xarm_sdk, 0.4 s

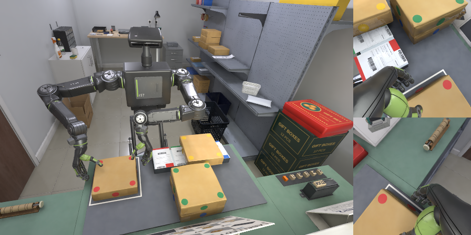R 466 -322 885, 34 65 -68, 27 -76 -59, 78, tips 15 -1 125, 21 93 126, 4 92 126, -12 95 122, -27 96 107. L 451 -105 909, 34 -59 -73, -14 -80 58, 53, tips 15 -20 124, 21 -87 126, 4 -88 126, -12 -80 122, -28 -82 110. Base. Camera 1087 -100 1612, -79 23 -57, 24 97 6
right.set_servo_cartesian([465.9, -321.8, 885.1, -139.1, -25.9, -1.0])
right.set_gripper_position(691)
right.move_thumb(14.9, -0.6, 124.5)
right.move_index(20.8, 92.8, 125.7)
right.move_middle(4.0, 92.1, 125.7)
right.move_ring(-12.5, 94.7, 121.6)
right.move_little(-27.3, 95.8, 106.7)
left.set_servo_cartesian([451.2, -104.9, 908.6, 141.3, -20.9, 5.7])
left.set_gripper_position(470)
left.move_thumb(15.3, -19.7, 124.3)
left.move_index(21.2, -87.3, 125.8)
left.move_middle(4.0, -88.2, 125.5)
left.move_ring(-12.4, -79.5, 122.1)
left.move_little(-27.5, -82.0, 109.8)
base.move(0.0, 0.0, 0.0)

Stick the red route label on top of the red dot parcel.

right.set_servo_cartesian([473.5, -324.6, 906.4, -139.2, -24.2, -1.1])
right.set_gripper_position(706)
right.move_thumb(14.8, -0.6, 124.5)
right.move_index(20.7, 93.7, 125.6)
right.move_middle(4.0, 94.5, 125.3)
right.move_ring(-12.4, 94.3, 121.6)
left.set_servo_cartesian([412.0, -63.6, 917.4, 144.1, -7.4, 24.8])
left.set_gripper_position(342)
left.move_thumb(15.3, -21.5, 124.3)
left.move_index(21.2, -75.6, 125.9)
left.move_middle(4.0, -73.2, 125.6)
left.move_ring(-12.4, -73.0, 122.0)
left.move_little(-27.4, -75.4, 109.3)
base.move(0.0, 0.1, 0.0)
